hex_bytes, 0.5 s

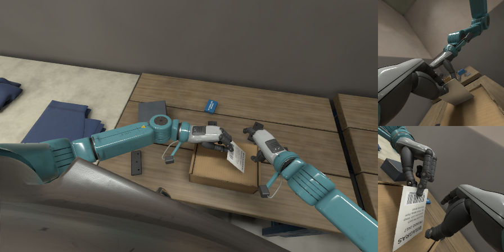R 198 545 279, -12 91 41, -27 -42 87, 50, tips 15 2 124, 15 91 125, 6 44 74. L 126 534 259, 73 67 -14, -67 74 -1, 0, tips 17 -42 123, 18 -52 125, 6 -45 63. Base. Head 23 57. Camera 711, 0 84 54, 100 0 0

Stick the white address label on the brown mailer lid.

9B28129E78008008007988008008008008008008008008007BBA15847800800800FFC800800800800800800800800800800800800800800
